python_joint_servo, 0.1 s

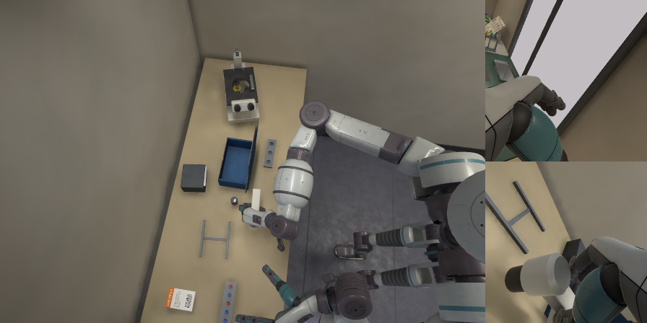R joints 99 36 -95 112 33 -106 67, 686 -164 146, -5 -57 -82, 100 -9 0, 30, tips 21 31 153, 34 81 155, 8 81 154. L joints 83 35 -29 133 20 -115 120, 690 180 578, 78 -42 -46, -47 -88 2, 119, tips 21 14 152, 30 -130 154, 6 -130 154. Torso joints 493. Base. Camera 709 177 1518, 2 -38 -92, -100 -2 -2
right.servo_j([1.726, 0.631, -1.665, 1.962, 0.568, -1.858, 1.178])
right.gripper.move(0.030)
right.move_thumb(0.021, 0.031, 0.153)
right.move_index(0.034, 0.081, 0.155)
right.move_middle(0.008, 0.081, 0.154)
left.servo_j([1.446, 0.611, -0.505, 2.323, 0.345, -2.001, 2.097])
left.gripper.move(0.119)
left.move_thumb(0.021, 0.014, 0.152)
left.move_index(0.030, -0.130, 0.154)
left.move_middle(0.006, -0.130, 0.154)
torso.move(0.493)
base.move(0.000, 0.000, 0.000)

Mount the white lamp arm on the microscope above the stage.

right.servo_j([1.785, 0.704, -1.635, 2.085, 0.621, -1.878, 1.122])
right.gripper.move(0.015)
right.move_thumb(0.025, 0.069, 0.140)
right.move_index(0.031, 0.060, 0.148)
right.move_middle(0.008, 0.065, 0.147)
left.servo_j([1.448, 0.611, -0.506, 2.323, 0.344, -2.003, 2.097])
